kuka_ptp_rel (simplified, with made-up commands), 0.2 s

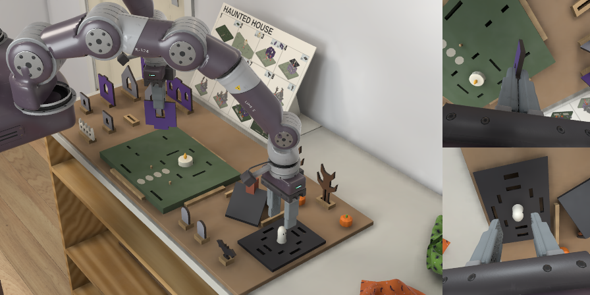R joints 44 69 15 56 0 39 -45, 429 -546 94, 0 0 -100, -1 100 0, 44. L joints -31 45 25 82 -1 28 -15, 431 -32 156, 0 1 -100, 73 68 1, 6. Torso joints 846. Base. Camera -428 -1518 1107, 49 69 -54, 81 -59 -2

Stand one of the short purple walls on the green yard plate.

L: PTP_REL {A1 -5.62, A2 4.47, A3 -3.46, A4 -6.57, A5 0.10, A6 5.46, A7 20.15}
L: GRIP(1.4)
